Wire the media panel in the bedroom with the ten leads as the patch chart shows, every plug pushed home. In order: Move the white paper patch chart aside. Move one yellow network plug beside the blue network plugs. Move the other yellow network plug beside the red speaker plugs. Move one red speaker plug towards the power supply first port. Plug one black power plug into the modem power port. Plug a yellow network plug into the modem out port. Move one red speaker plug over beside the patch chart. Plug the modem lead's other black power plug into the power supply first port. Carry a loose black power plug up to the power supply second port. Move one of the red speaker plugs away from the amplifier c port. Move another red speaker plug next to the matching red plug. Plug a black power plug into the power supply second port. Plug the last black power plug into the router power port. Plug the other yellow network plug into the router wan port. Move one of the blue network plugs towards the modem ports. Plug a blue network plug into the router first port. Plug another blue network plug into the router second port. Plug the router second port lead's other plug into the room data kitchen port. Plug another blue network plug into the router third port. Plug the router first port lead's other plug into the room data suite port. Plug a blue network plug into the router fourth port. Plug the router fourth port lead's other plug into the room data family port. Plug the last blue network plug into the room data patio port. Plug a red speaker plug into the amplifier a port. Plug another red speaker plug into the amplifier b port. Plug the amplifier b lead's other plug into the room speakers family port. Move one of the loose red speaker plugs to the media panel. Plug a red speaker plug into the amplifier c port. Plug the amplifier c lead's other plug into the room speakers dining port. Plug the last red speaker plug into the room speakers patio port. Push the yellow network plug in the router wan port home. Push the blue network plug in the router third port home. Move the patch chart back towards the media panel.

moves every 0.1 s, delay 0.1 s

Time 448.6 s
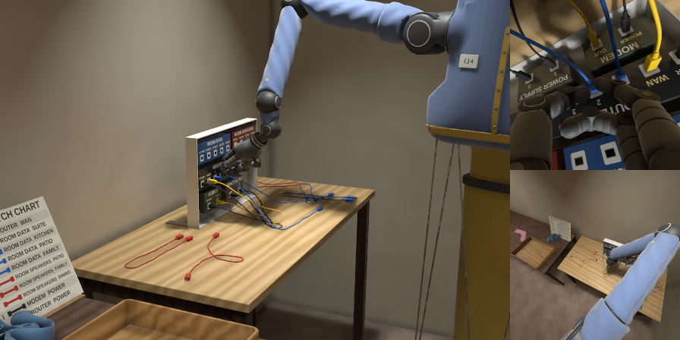C514 R473644840436569534430468436000t500482670i515507674m485475619e543489871

R487500504
Rt500499498
Rt500499496
Rt500498496
Rt500507495
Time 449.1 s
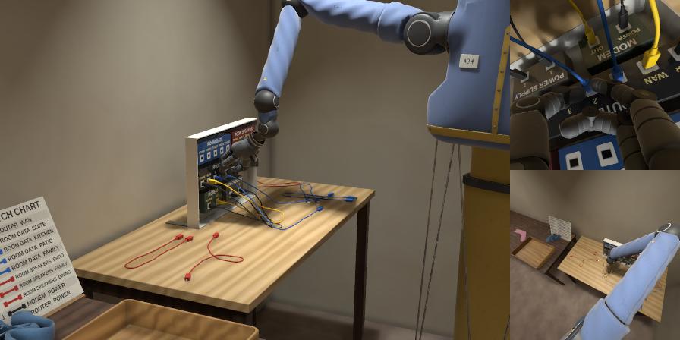C514 R470643839436569534431467436000t500472668i515500670m485475619e543488871

Rt500518492
Rt500524491
hold
R497501504
R495501504
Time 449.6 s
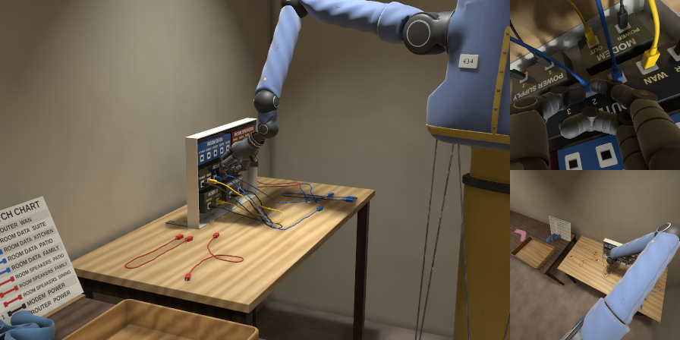C514 R471643840436569534431467436000t500475667i515501671m485475619e543488871

R494501505
hold
R494501505
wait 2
R497501504
R499501503
R501501502
R503501501
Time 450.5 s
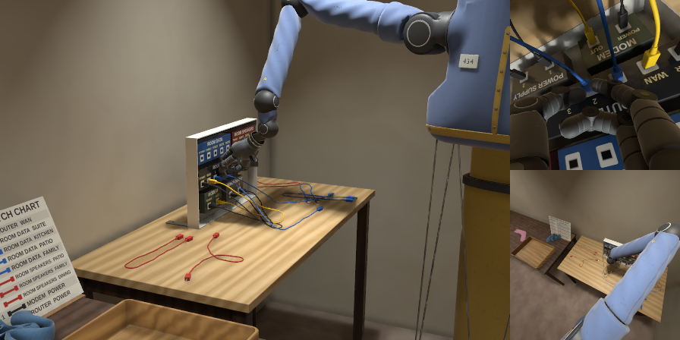C514 R471643840436569534431467436000t500476667i515502671m485475619e543488871

hold
hold
Rt500499500i500503503
Rt500499500i500518508
R501500501500501500500t500501500i500523509
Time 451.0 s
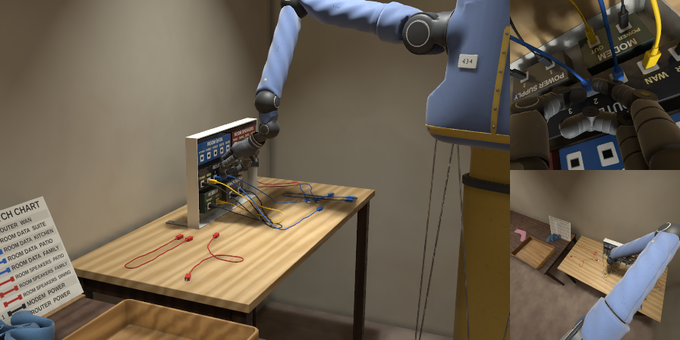C514 R471643840435568534431467436000t500476667i515504673m485475619e543488871

Rt500501500i500524508
R501500499i500507503
Ri500503502
Ri500499501
Ri500496500
